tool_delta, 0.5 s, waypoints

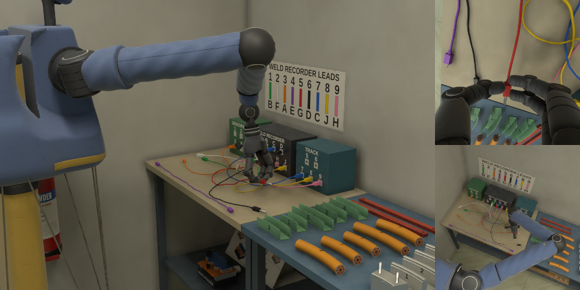R 149 663 1917, 15 98 -13, 64 0 77, 5, tips 0 -15 159, 15 11 159, -15 14 160. Base. Camera 739, 0 26 97, 100 2 0

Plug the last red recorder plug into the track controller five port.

R486545463485500440495t500516490i500488494m500486492 B500500500
